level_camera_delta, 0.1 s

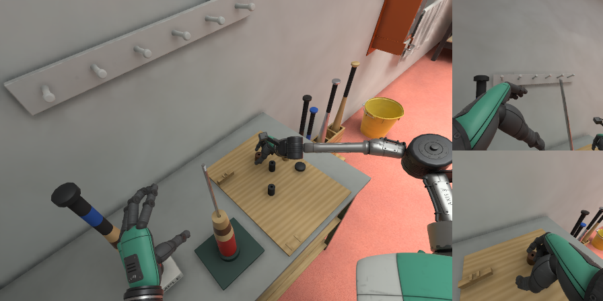R 40 736 615, -55 83 4, 10 2 100, 36, tips 15 11 124, 15 82 125, 6 44 74, -10 40 66, -21 39 60. L -164 427 223, 21 44 87, 46 75 -48, 96, tips 15 12 123, 21 -106 124, 4 -106 125, -13 -107 122, -28 -104 102. Base. Camera 839, -9 75 66, 99 11 0

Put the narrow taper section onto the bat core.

R509519540501505500499t500499500i500500500m500500500r500500500l500500500 L500500500i500500500m500500500 B500500500
